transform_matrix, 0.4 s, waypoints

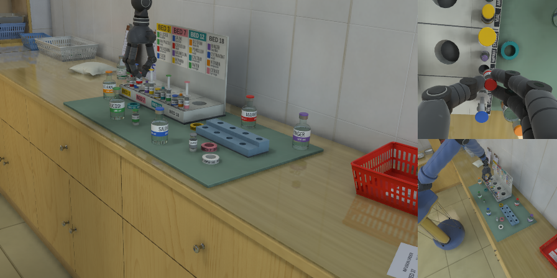R 631 -603 131, -3 2 -100, -75 66 4, 8, tips 0 -14 176, 15 14 178, -15 17 178. Base. Camera -1156 -1157 544, 93 14 -34, 17 -99 4
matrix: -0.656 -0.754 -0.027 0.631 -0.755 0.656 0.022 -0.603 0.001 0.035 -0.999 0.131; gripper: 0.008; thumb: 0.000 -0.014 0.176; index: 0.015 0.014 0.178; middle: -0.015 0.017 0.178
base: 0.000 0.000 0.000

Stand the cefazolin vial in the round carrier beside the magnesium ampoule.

matrix: -0.669 -0.743 -0.019 0.637 -0.743 0.669 0.025 -0.611 -0.006 0.031 -0.999 0.127; gripper: 0.000; thumb: 0.000 -0.006 0.173; index: 0.015 0.007 0.175; middle: -0.015 0.010 0.175
